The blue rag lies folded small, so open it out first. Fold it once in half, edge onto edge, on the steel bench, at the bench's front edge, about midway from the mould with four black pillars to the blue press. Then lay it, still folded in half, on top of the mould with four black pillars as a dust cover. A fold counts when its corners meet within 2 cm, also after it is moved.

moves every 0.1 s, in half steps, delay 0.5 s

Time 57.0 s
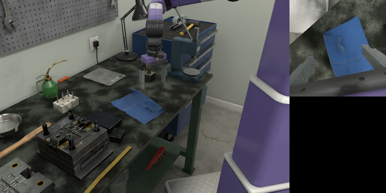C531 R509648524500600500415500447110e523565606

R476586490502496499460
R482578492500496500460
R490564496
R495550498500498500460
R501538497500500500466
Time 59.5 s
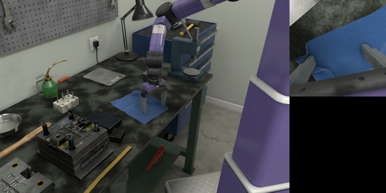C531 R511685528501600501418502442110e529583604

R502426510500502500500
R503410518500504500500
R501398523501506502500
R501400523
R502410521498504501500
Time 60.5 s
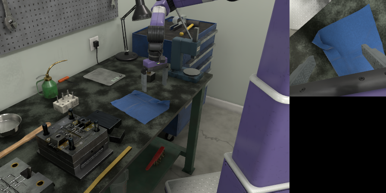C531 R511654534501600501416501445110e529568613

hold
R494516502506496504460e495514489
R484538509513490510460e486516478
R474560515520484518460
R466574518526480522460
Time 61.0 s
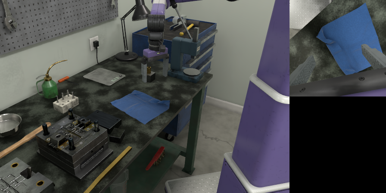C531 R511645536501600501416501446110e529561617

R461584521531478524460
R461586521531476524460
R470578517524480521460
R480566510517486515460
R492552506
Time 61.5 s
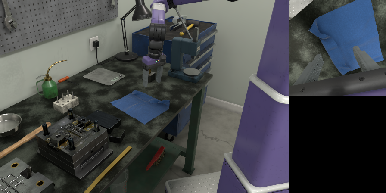C531 R507656538491599512421500439070e526564612

R498542501502498504500
R502532499
R502522499
R502510499
R502502499500500500497
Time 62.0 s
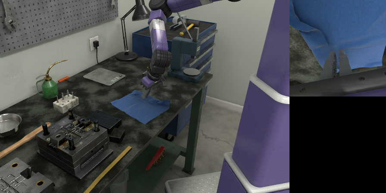C531 R498677543472591530432503427004e520572597

hold
hold
R504500500500500500505
hold
hold
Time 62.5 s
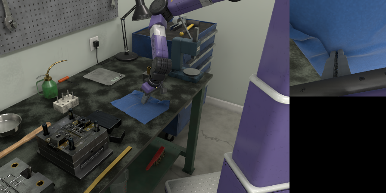C531 R498684543471591530432502427005e521577594

hold
hold
R511500511500500500540
R521500519500500500540
R524500522500500500540
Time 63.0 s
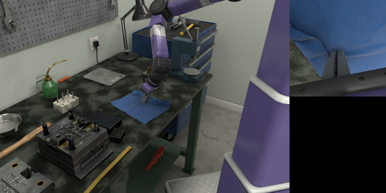C531 R498684543470591530432502427004e521577594

R524500522500500500540
R526500526502500499540
R526500526501500497540
R522500521499500498539
R519500520
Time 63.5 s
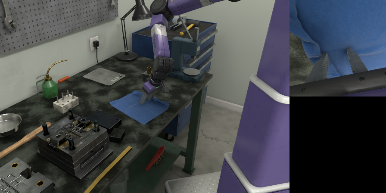C531 R501684545470591530432502427044e521576596

R514500514
R506500504
hold
hold
hold
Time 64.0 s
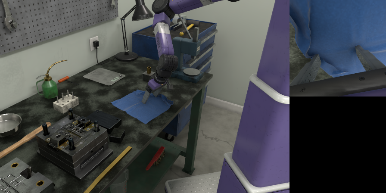C531 R506684551470591530432502426093e524576602

hold
R503478501
R504454498501502497500e499478513
R505432491495504493500
R508420482486508486500
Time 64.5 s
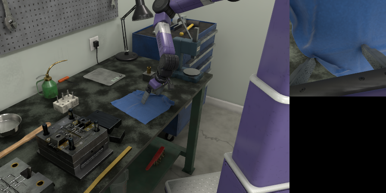C531 R507683552470591529432501426110e525575604

R510404472481514480500
R512392467479518474500
R513390464480516472500
R512398467480514473500
R510420472485512478500
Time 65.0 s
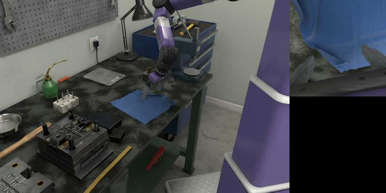C531 R508670550476594526430502429110e525568608

R508444482489510485500
R505470491494504492500
R503490497
hold
hold
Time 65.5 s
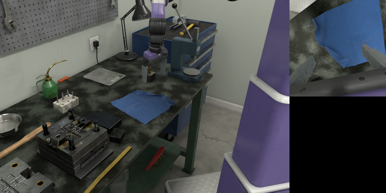C531 R510646542499599511422506438110e526555615

R494514507499496492460
R482532514496490484460
R468550522492482480460
R459562526484476476460
R453572533475474476460
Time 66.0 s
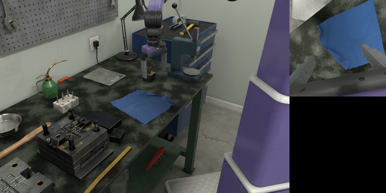C531 R511640540505600507421508440110e527552616

R450578536469472478461
R448578537467472479500e512574482
R450574536468474481500
R462568529477480486500
R473560520485486491500
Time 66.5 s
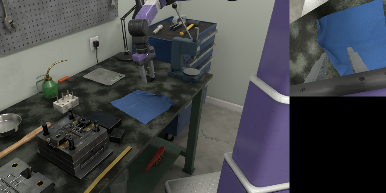C531 R503653546522598500433515427035e528558616

R488550512494492496500
R495542504498496501500
R500532500
R502522499
R503510501
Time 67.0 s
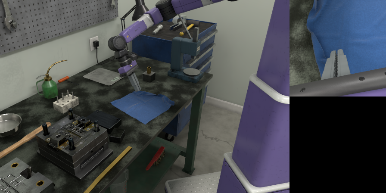C531 R490674554542589481452504412004e529576609

hold
hold
R507500512500500500540
R514500524500500500540
R517500532502500499540
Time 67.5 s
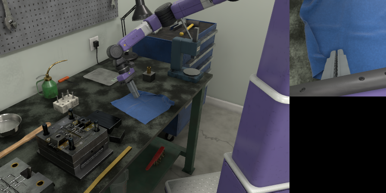C531 R489684555543588481455502411004e528583602

R517500530502500499540
R517500530500500500540
R519500529501500502540
R517500525503500501540
R515500522502500499525
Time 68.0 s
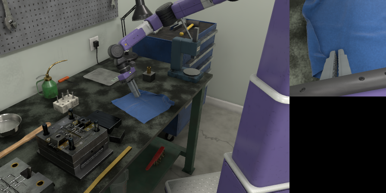C531 R491683559543588481455503411028e530583605

R510500513
hold
hold
hold
R504480500
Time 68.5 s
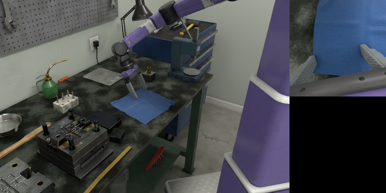C531 R494683566543588480455502411110e533582610

R506462500504500500500
R513452490515500500500
R523450477529502503500
R539450462540506512500
R552448453546514522500
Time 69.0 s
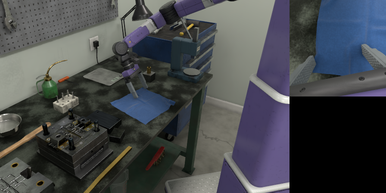C531 R495683567543588480455502411110e534582612

R560444447543520532500
R560444445535524537500e480458493
R557448448521524541500
R551454457511522541500
R540462466504518535500
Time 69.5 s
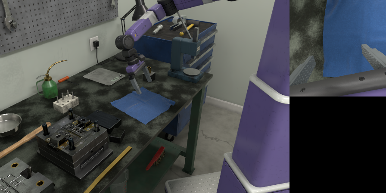C531 R501671561536593501451520415110e532572615

R527472476498512527500
R514484488497506514500
R507494495
hold
hold
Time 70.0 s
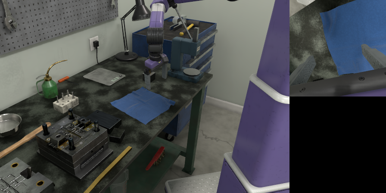C531 R516657548503598519428515433110e527561614

R511516489500498500460
R521538478499496503460
R529558466497496503460
R534572458495496504460
R534574458496494506460
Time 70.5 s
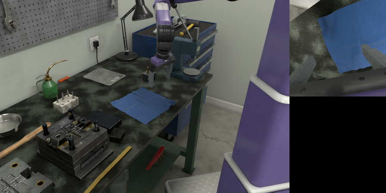C531 R518655546495598518424508435110e527561614

R529568466496496506460
R518558480497498503468
R506550493
R502538499
R502524499
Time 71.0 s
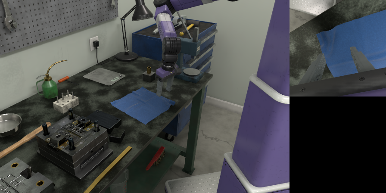C531 R524669538492598516426505433049e526571608

R502510499
R502502499
hold
hold
hold
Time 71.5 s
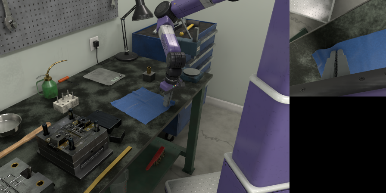C531 R527684535489598514427502432003e528582603

R513500510500500500540
R521500519500500500540
R524500522500500500540
R524500522500500500540e515502522
R524500521502500499536e515504520
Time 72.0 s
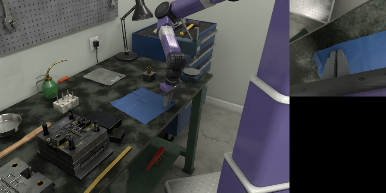C531 R527684534489598514427502432003e528583602

R520500516
R512500508
hold
hold
hold
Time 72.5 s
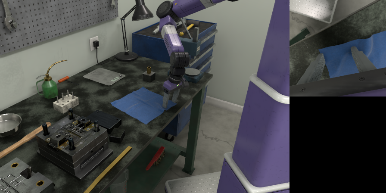C531 R532684539489598514427502431073e531582607

R502480504500500500470
R500462504502502499500
R492460512504512498500
R482466520504524500500
R471474534508538499500
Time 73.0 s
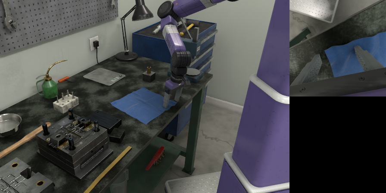C531 R534684540489598514427502431080e532583608

R459480543511550500500
R453482550513558501500
R453482550515560500500
R454482551515560500500
R454482551515560500500
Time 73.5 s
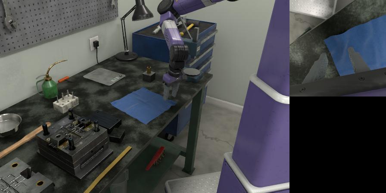C531 R531676544491598517419503441050e532579611

R453482550516560502500
R453482548514558503500e504506500
R453482548512558504500
R455482549512556504500
R459482543510552504500e487478501
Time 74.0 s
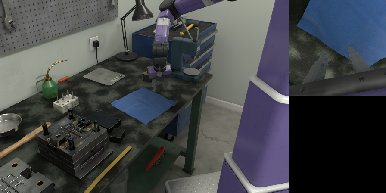C531 R517671559508594532400508499050e535579614

R465484536509546505500e486470502
R473486529506536504500
R482492518503524503500
R491494510503512501500
hold
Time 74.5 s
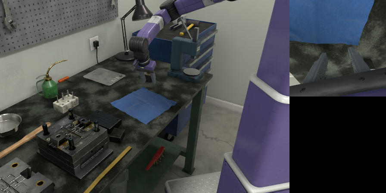C531 R505667571523591534412504548050e535579615

hold
R502498499
R502502499500500500473
R502516506
R502534510
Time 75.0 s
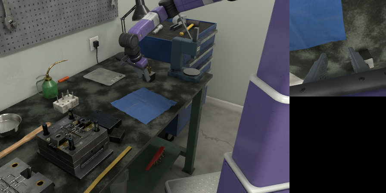C531 R499665577530590532427500568050e533575615

R502548514499502503500
R502554516
R502548514
R502540510
R500530506
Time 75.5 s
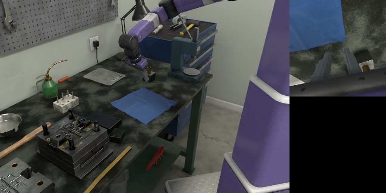C531 R499670578530590532427500568023e534577614

R503522501
R502512499
R502502499
hold
hold
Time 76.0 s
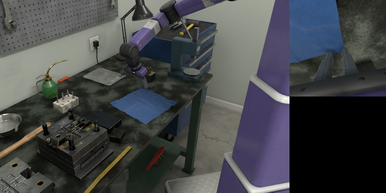C531 R499681581529590531428500569023e535582613

R502500499498500501490
R502500499498500501490
R502500499500500500490
R502500499500500500492
R502500499500500500494
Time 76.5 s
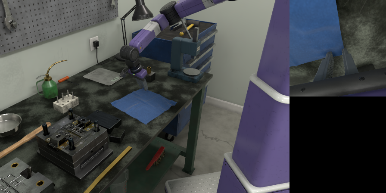C531 R499684581529590531427500569023e535583612

hold
R503500501500500500495
hold
hold
hold
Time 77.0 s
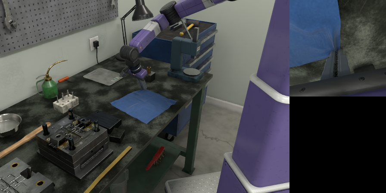C531 R499684581529591531427500569004e535583612

R503492497
R504478494
R503466492
R503462492
R504472494
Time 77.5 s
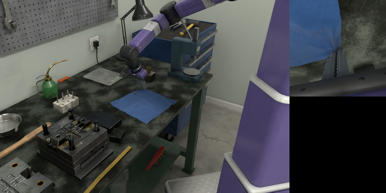C531 R499684581529591531427500569002e535583612

R503486497
R502494499
hold
hold
hold
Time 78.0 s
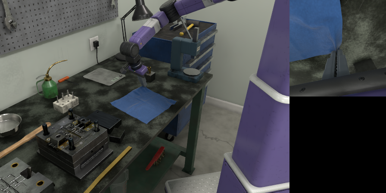C531 R499677580529591531427500569002e535581613

R502478488
R503456475
R503436464e489482500
R505424455498502501500
R508420447495502504500e481458501
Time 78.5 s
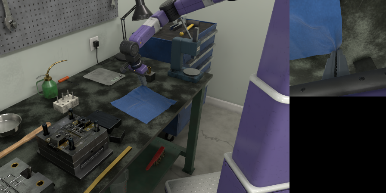C531 R499677580529591531427500569002e535580614

R514424440493500505500e477444503
R522434439492500506500
R528446443492500506500
R536468451492500508500
R545496457493500505500
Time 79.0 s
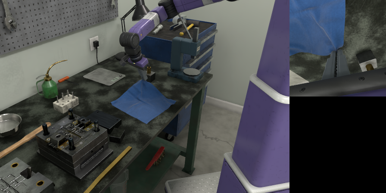C531 R500662571528591529428500569002e533576614

R556526468495500504500
R562548477497500503500
R566560481496500502500
R567566483496500502500
R564568488
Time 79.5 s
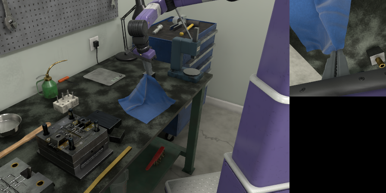C531 R507649556521595523428499569002e529567615

R557566492
R546556496
R533540497
R517520499
hold
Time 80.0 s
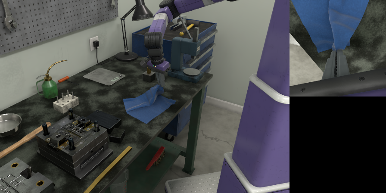C531 R525666550519596520428500569002e536580615

R502498499
hold
hold
R509512501502500499500
R517526499504500498500
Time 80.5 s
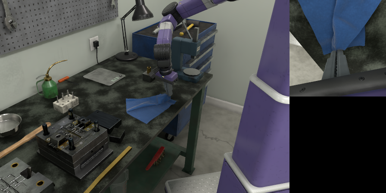C531 R533676549519596520428500569002e539585615

R521530498504500498500
R521526498503500497500e509522490
R513514499
hold
R502498499
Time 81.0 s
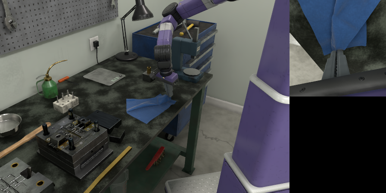C531 R534679549520596521428500569002e539587613

hold
R502498499500500500540
R502498499500500500540
R502498499500500500540
R502498499500500500540
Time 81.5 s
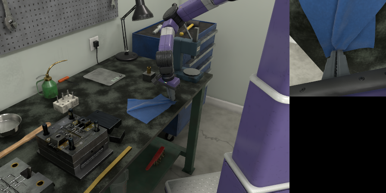C531 R537683549522595523428500569002e540590612

R502498499500500500540
R500498500500500500540
R500498500500500500540
R502496499501500502540
R502496499501500502527
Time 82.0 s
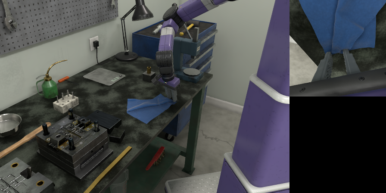C531 R537683549522595523428500569038e540590612

R503498501500500500500
R502496499
R507478495
R509458490
R496448486499504503500
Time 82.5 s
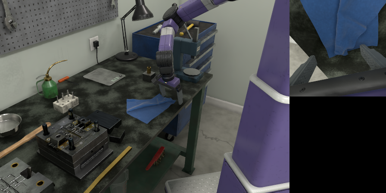C531 R537682549521595523428499569110e540590612

R477444481496510506500
R447440477493516509500
R420436475492522512500
R408434471491526515500
R403432471491528515500
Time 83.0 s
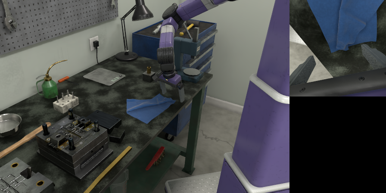C531 R537675547521595522429499570110e539587613

R403432469489526515500e481480491
R403432469490526517500e479482487
R409436473491526515500
R418440475493522514500
R438454480494516511500
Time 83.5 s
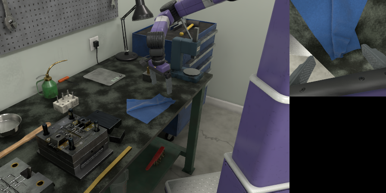C531 R518660541514598512443498582110e535582613

R457468485495512509500
R478482494
R495492498499502503500
hold
hold
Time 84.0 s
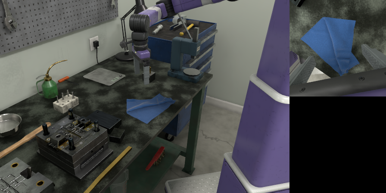C531 R492642533502600502464499593110e528575609

hold
hold
R497518508500494500460
R490542517500488500460
R483566527500484500460
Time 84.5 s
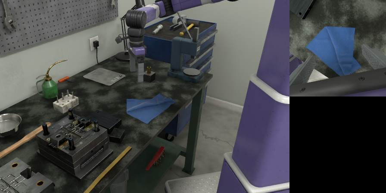C531 R489640532500600500467500594110e527574608

R475584534500478500460
R473598539501474502460
R473600539501474502460
R476592536499476503478
R483580527498482501500
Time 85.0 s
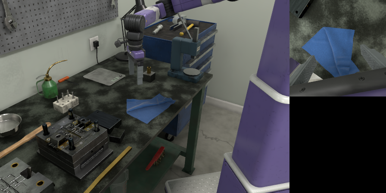C531 R487647534500600500462500592094e528575609

R491564515501490502500
R498550505
R500536500
R502526499
hold
